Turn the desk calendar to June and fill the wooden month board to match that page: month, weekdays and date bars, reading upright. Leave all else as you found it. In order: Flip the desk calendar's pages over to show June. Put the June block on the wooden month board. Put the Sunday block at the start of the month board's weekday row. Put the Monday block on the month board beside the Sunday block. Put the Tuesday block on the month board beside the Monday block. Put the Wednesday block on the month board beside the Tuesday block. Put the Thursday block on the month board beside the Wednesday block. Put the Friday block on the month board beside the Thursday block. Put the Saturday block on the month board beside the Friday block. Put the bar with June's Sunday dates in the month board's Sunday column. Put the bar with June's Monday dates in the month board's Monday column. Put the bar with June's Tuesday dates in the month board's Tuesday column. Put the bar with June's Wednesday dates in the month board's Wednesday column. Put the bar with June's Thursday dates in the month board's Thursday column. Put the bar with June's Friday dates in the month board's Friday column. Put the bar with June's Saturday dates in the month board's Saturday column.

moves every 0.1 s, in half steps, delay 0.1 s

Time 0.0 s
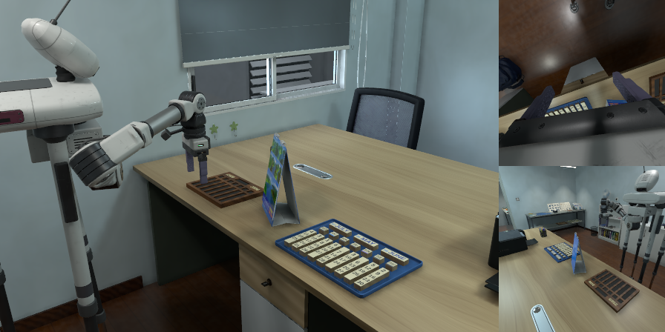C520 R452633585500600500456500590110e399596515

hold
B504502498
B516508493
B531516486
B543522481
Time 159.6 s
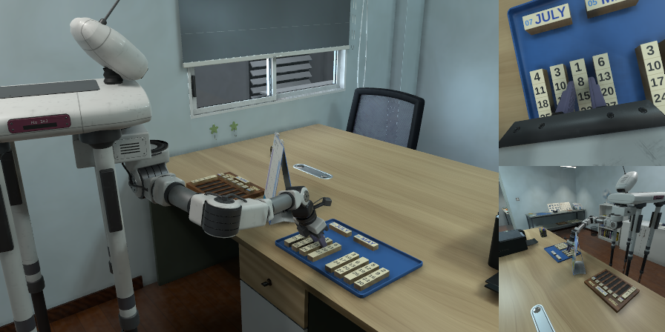C520 R552701598538588528558501419025e476632511

R484458504
R465446510498500504500
R430448522493500511500
R397462531488500517500
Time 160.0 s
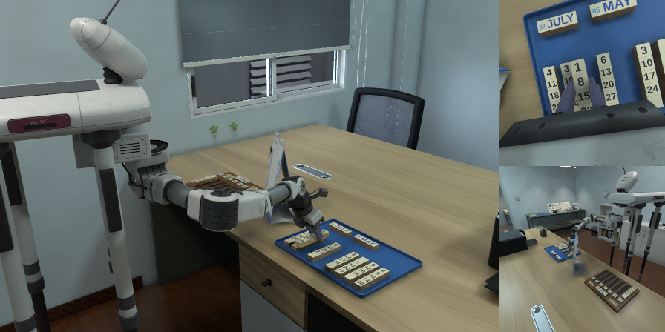C520 R544692600535590526558501418025e475625510

R374478540484500522500
R364488545483500526500
R365494553483500526500
R368498561483500526500
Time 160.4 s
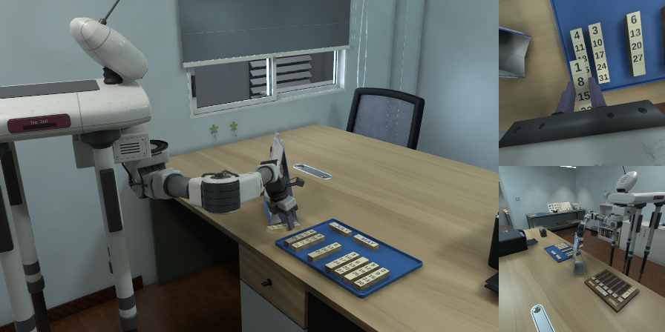C520 R518689608521597515558500418025e478615514

R373498572484498524500
R380498581488498519500
R392500594491500513500
R403502603495500509500
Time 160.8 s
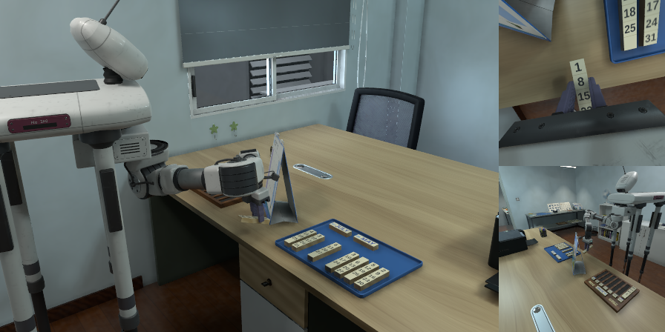C520 R494688623509599506558500419025e491611531

R414500614498500504500
R422500619502500500500
R431500626506500495500
R438500630507500493500
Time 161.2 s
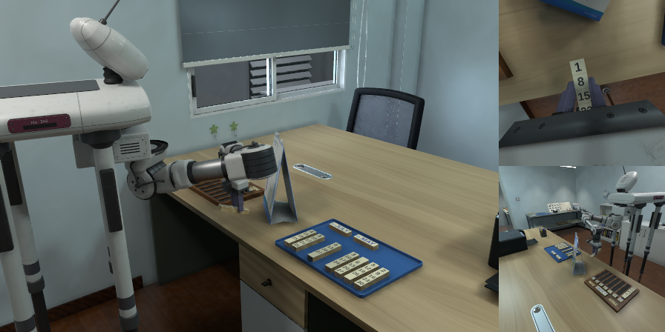C520 R477688647509599505558500419025e503611560

R446500633507500491500
R452500634509500489500
R456500636511498487500
R460500635510498485500
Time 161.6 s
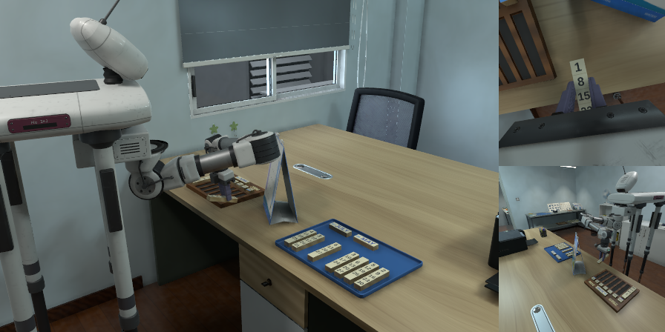C520 R466689674516598511558500419025e504611592

R463498637510500485500
R465498639512500485500
R467498640512500485500
R471498638512498483500
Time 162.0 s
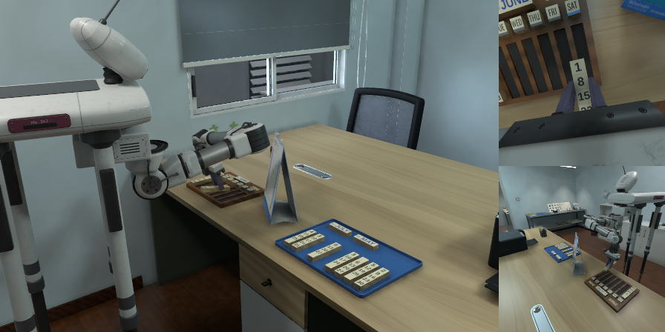C520 R458689702526595518558499419025e495612620

R473498638512498483500
R473498636512500485500
R473498626511500489500
R478500613509500491500
